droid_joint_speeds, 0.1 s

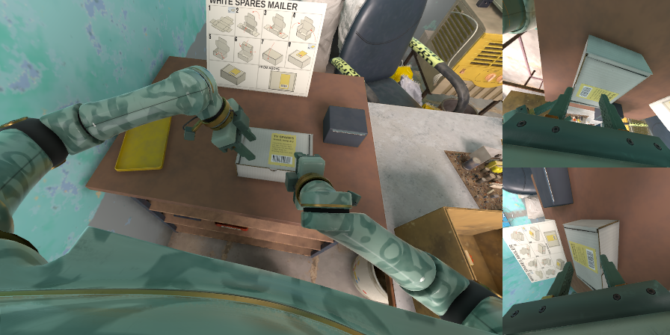R joints 28 23 -65 127 21 -103 -2, 417 -36 127, 75 18 -63, -62 -14 -77, 50. L joints 54 43 -62 113 93 -82 4, 440 95 143, 13 -50 -86, 98 19 4, 50. Torso joints 363. Base. Head 13 59. Camera 123 17 583, 50 12 -86, 23 -97 0

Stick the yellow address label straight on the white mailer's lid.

[0.15, 0.04, 0.61, 0.23, 1.03, -0.58, -0.13, 0.54, 0.18, 0.38, -0.04, 0.42, -0.22, -0.35, 0.85, 0.55, 0.000, 0.000, 0.000, 0.00, 0.00, 0.00]
